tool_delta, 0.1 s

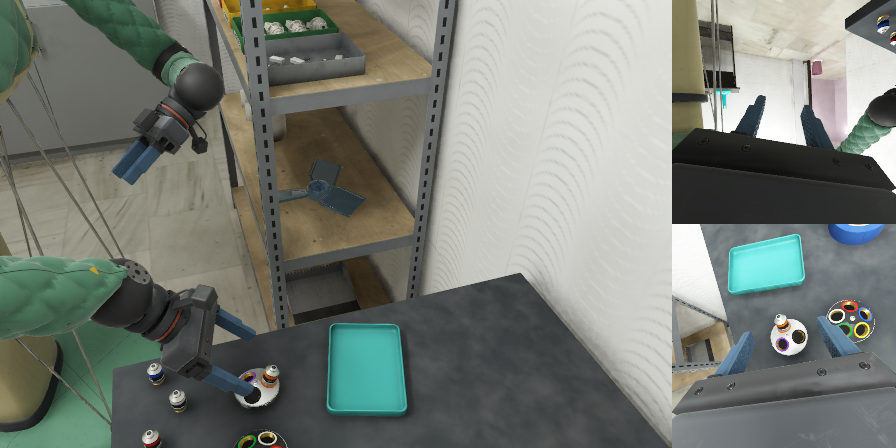R -136 637 492, 69 72 6, 8 0 -100, 88. L -373 509 795, -58 48 -66, 63 -25 -74, 50. Camera 717, 0 62 79, 100 0 0

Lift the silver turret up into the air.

R500500501500500500500 L500501500500500500495
